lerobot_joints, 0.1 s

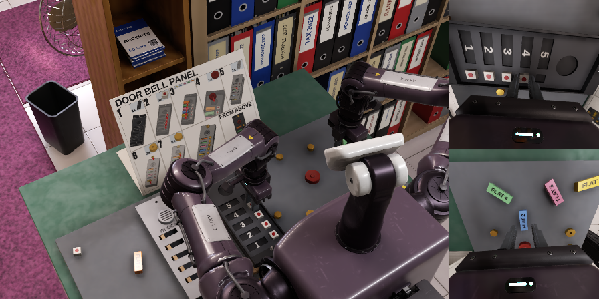R joints 104 65 -121 94 -71 4 25, 471 -394 82, 1 0 -100, -100 -5 -1, 33. L joints 91 -7 -112 69 -69 8 75, 474 -81 47, 0 0 -100, 100 -3 0, 19. Torso joints 811. Base. Camera -305 503 1441, 54 -34 -77, -54 -84 0
{"right_j1.pos": 104.0, "right_j2.pos": 64.8, "right_j3.pos": -121.0, "right_j4.pos": 93.7, "right_j5.pos": -71.0, "right_j6.pos": 4.3, "right_j7.pos": 25.3, "right_grip.pos": 30, "left_j1.pos": 90.8, "left_j2.pos": -6.8, "left_j3.pos": -112.3, "left_j4.pos": 69.1, "left_j5.pos": -69.0, "left_j6.pos": 8.3, "left_j7.pos": 75.3, "left_grip.pos": 17, "t1.pos": 811.4, "forward.pos": 0.0, "left.pos": 0.0, "turn_left.pos": 0.0}

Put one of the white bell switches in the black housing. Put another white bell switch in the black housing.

{"right_j1.pos": 103.7, "right_j2.pos": 64.4, "right_j3.pos": -121.0, "right_j4.pos": 93.0, "right_j5.pos": -70.9, "right_j6.pos": 4.6, "right_j7.pos": 25.1, "right_grip.pos": 30, "left_j1.pos": 90.1, "left_j2.pos": -7.7, "left_j3.pos": -114.1, "left_j4.pos": 67.5, "left_j5.pos": -67.4, "left_j6.pos": 8.8, "left_j7.pos": 75.1, "left_grip.pos": 0, "t1.pos": 811.0, "forward.pos": 0.0, "left.pos": 0.0, "turn_left.pos": 0.0}
